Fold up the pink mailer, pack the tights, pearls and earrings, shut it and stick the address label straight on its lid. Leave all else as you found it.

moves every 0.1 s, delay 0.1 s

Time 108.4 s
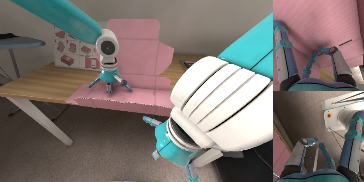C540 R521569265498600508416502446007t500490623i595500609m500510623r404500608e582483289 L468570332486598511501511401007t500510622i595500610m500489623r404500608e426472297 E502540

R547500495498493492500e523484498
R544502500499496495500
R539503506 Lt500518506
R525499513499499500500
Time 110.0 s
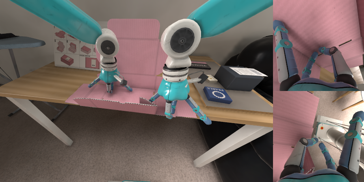C540 R524564289510596475448484416007t500490623i595500609m500510623r406500611e579471291 L468569331486598511501511401007t500509622i595500610m500489623r404500608e426472297 E502540

Rr496500496e497504500
hold
Rr496500495 Lt500516506
hold
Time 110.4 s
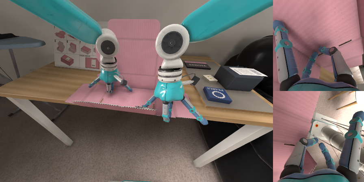C540 R523564288509595471451479415007t500490623i595500609m500510623r405500610e578472291 L468569331486598511501511401007t500510623i595500610m500489623r404500608e426472297 E502540

Rr495500495
Rr495500494
R502498500502501499500r495500494
R511495505512507497500r495500494
R523493509523513495500r495500494
R537497500524516496500r496500494
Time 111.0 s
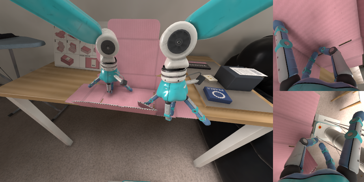C540 R528563291511599487442496419007t500490623i595500609m500510623r403500608e581466291 L468569331486598511501511401007t500510623i595500610m500489623r404500608e426472297 E502540

R545501490520516499500r498500498
R543498491514518501500r499500499
R538493499509521502500r499500500 Lt500516505
R531493511509528502500r501500500
